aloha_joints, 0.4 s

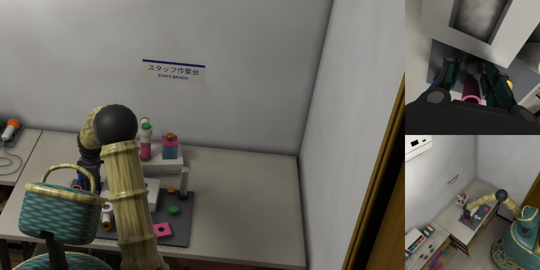R joints 146 -13 17 98 1 -45 109, 727 41 42, 0 0 -100, -100 -3 0, 48. Torso joints 443. Camera -860 -258 1481, 81 -4 -59, 0 -100 7
[2.540, -0.231, 0.303, 1.713, 0.016, -0.786, 1.910, 0.43, 0.443]

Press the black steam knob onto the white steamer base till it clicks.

[2.525, -0.225, 0.308, 1.716, -0.003, -0.769, 1.925, 0.43, 0.443]
